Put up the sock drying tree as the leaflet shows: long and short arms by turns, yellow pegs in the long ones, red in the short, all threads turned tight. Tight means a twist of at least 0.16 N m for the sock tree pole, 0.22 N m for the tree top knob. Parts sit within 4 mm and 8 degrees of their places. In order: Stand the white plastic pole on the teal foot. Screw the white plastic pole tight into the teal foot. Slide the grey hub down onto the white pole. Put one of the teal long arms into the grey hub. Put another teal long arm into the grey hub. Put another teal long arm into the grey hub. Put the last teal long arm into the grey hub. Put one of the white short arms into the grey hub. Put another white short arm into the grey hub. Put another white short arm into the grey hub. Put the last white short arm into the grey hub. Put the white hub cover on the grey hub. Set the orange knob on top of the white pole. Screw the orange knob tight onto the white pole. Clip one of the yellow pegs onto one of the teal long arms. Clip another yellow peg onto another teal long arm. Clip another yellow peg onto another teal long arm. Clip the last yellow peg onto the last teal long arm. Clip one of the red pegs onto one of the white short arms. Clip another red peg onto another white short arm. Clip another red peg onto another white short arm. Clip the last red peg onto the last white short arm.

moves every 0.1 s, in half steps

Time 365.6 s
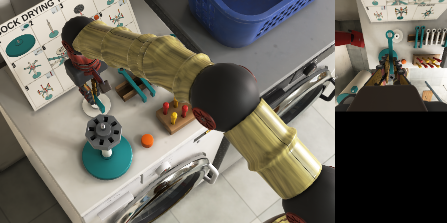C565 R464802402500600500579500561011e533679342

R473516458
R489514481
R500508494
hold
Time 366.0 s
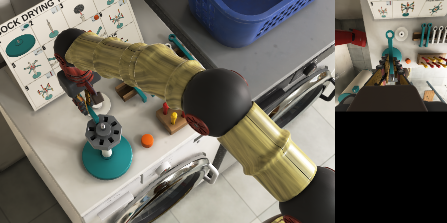C565 R462805398500600500579500561011e531681340

hold
hold
hold
hold
R504496502
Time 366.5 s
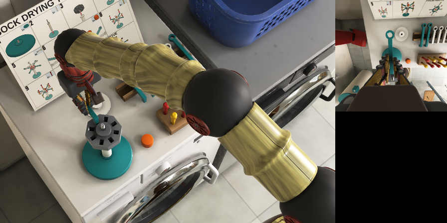C565 R461805398500600500579500561011e531681340

hold
R504496502
R504498500
hold
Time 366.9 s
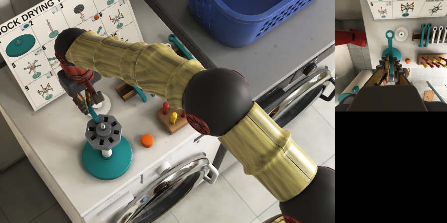C565 R462805398500600500579500561011e531681340

hold
R502498500
R502500500
R502504500
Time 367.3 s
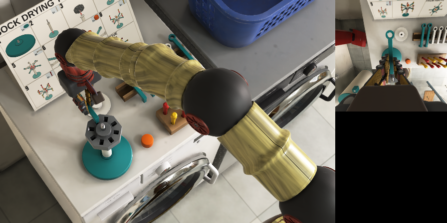C565 R462806398500600500579500561011e531681340

R502506500502498500500
R504508500
R504506498500500500500
R504506498
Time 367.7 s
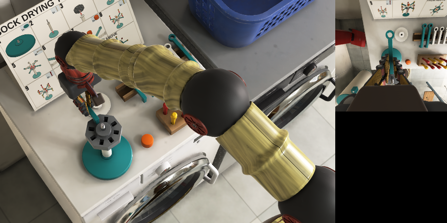C565 R462808398500600500579500561011e530682341

R502506500
R502508500
R504506500
R504506500
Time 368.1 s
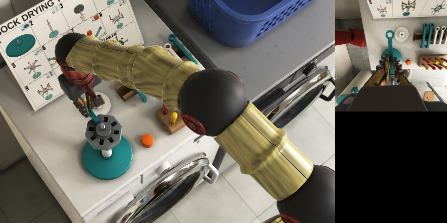C565 R461810399500600500579500561011e530683341

R504506500
R504504498
R502500498
hold
